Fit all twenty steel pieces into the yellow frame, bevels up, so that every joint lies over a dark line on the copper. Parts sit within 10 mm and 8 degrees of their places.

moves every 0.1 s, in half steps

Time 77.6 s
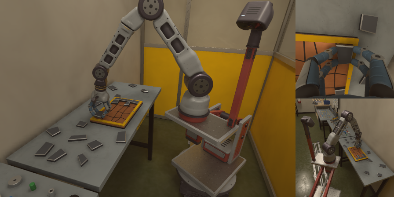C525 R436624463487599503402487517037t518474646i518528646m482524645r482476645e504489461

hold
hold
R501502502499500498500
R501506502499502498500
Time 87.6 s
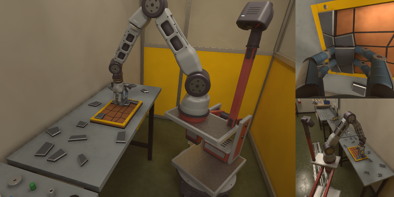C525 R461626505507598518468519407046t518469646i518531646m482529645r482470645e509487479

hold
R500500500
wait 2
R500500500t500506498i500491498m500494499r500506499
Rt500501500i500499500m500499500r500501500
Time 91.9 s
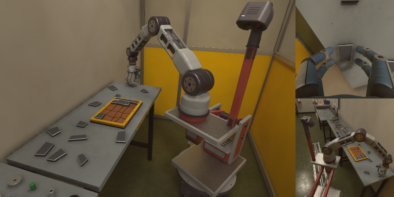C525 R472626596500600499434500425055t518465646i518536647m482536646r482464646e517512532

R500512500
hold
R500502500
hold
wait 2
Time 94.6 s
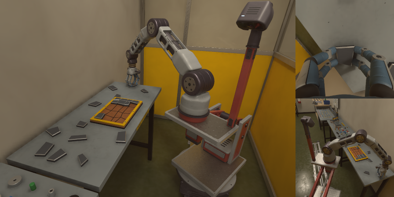C525 R471629596500600499433500426041t518472646i518529646m482526645r482474645e516514533

R498452477501506502500
R499450442502514499500
R496454410501520497500
R494466382502526499500
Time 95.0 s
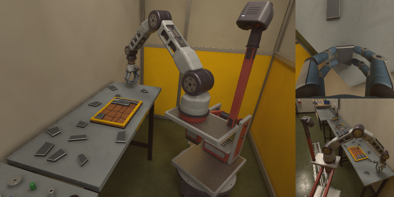C525 R471620583501600500426501433041t518472646i518529646m482526645r482474645e518504525

R494482373502530499500
R497492366501532497500
R495496367501532497500
R495498367501532497500
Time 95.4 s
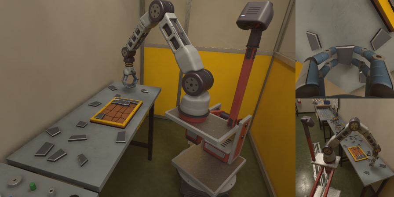C525 R470619555502600502412503452041t518472646i518529646m482526645r482474645e518492509

R495500367501530497500
R495500367499530498500
R495498367499532498500
R495498367499532498500
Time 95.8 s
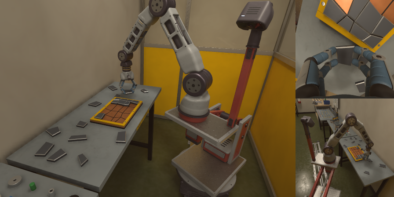C525 R469619528504600502404505472041t518472646i518529646m482526645r482474645e518486495

R495498367501532497500
R495498367499532498500
R495498367498532497500
R495498367498532497500
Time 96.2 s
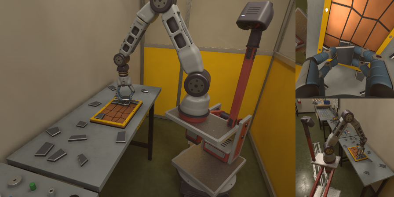C525 R468619501507600501400507494041t518472646i518529646m482526645r482474645e518482482

R495500367499532498500
R495500367499532498500
R495500367498530497500
R496500371498530497500
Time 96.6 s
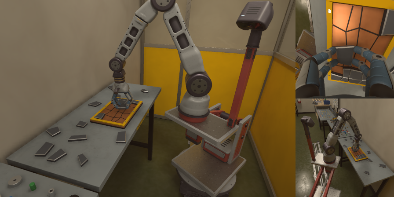C525 R468619474509600500402509516041t518472646i518529646m482526645r482474645e518481469

R496498379496528498500
R495498399497524499500
R495500423497518499500
R497508453499512498500
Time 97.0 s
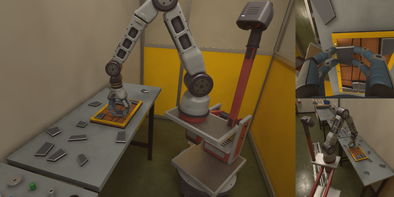C525 R467619455509600498405509531041t518472646i518529646m482526645r482474645e517481460

R498516477
R498518494
R499516498498500501500
R500514500
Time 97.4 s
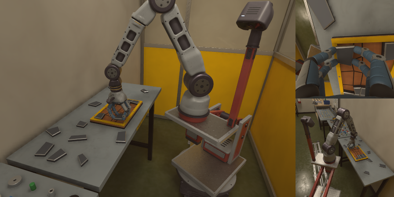C525 R467622453510600498406510533041t518472646i518529646m482526645r482474645e514482458

R500512500
hold
R498502501
R500500500
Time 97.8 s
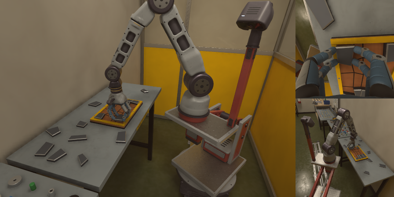C525 R467624453509600497406510533041t518472646i518529646m482526645r482474645e513483458

Rm500489497
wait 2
R500502500
R500506500499500498500
R501510502
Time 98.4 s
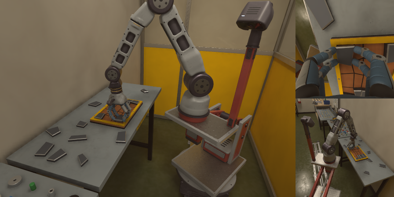C525 R467625453510599497406510533041t518472646i518529646m482526645r482474645e512484458

R499508503
R500506500
R500504500
hold
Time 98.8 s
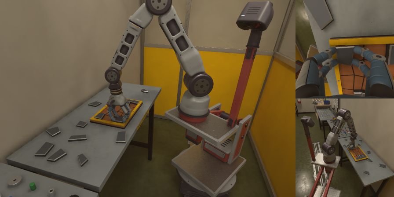C525 R467626453510599497406511533041t518472646i518529646m482526645r482474645e511484458

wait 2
R500500500t500506499i500492499m500494499r500506499
Rt500501500i500499500m500499500r500501500
Rt500499500i500501500m500501500r500499500
hold
Rt500499500i500501500m500501500r500499500
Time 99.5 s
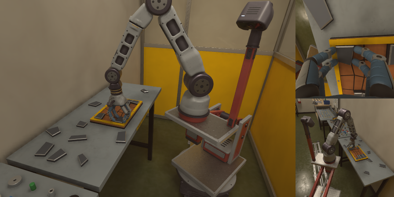C525 R467627453510599497406510533043t518471646i518531646m482527646r482473646e511485458

Ri500501500r500498500
Rt500497500i500503500m500503500r500497500
Rt500497500m500505500r500496500
Rt500497500i500502500r500496500
Rm500503501r500497501
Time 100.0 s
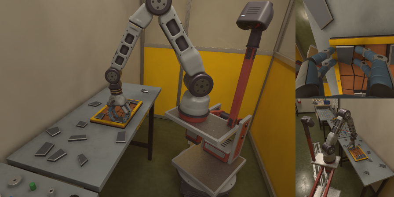C525 R467627453510599497406511533050t518467646i518533646m482532646r482468646e511485458

Ri500500501m500502501r500498501
hold
Rt500499500
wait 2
R500492500
R499482498t500498500i500502500m500502500r500498500
R496472491502502499500t500495500i500505500m500505500r500495500
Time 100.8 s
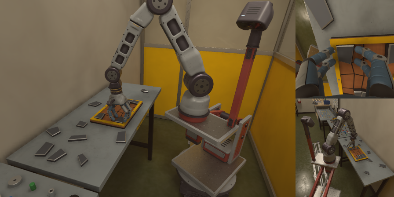C525 R467625453510599497406510533051t518466646i518533647m482533647r482467646e512484458

R492468479500504500500
R480472450501508502500
R465478422501512504500
R458490398502514503500
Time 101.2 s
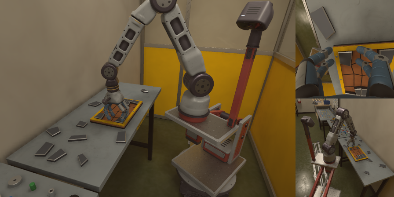C525 R463619444509600497408509538060t518462646i518538647m482538647r482462646e515483454

R455496390501516504500
R452502385501516504500
R452500385501516504500
R452500385502516506500
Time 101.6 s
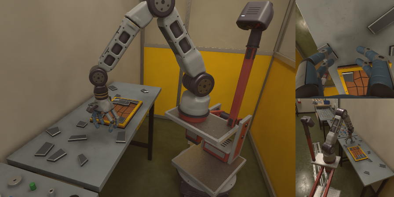C525 R453619421506600498412506548060t518462646i518538647m482538647r482462646e510487443

R453502387502518506500
R454512388501516504500
R457520396501516504500
R465524415501512504500
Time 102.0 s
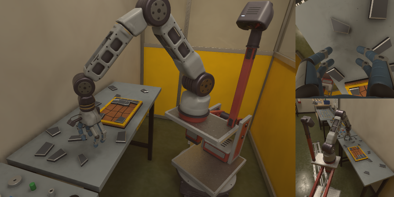C525 R443621399503600500419502558060t518462646i518538647m482538647r482462646e504495430

R474522435501510504500
R484520460
R491518480
R495514493
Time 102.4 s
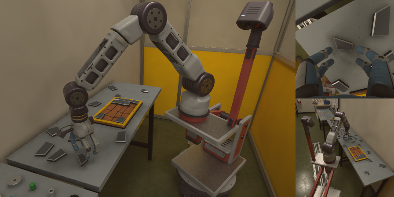C525 R439625389501600500421500561060t518462646i518538647m482538647r482462646e501501424

R499514498
R501508502
R501504502
hold
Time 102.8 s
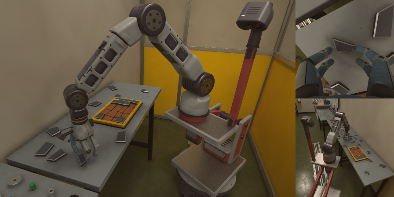C525 R439627389501600500421500561060t518462646i518538647m482538647r482462646e500502424

hold
R501514502
R501526502498500501500
R501532502
R500524500
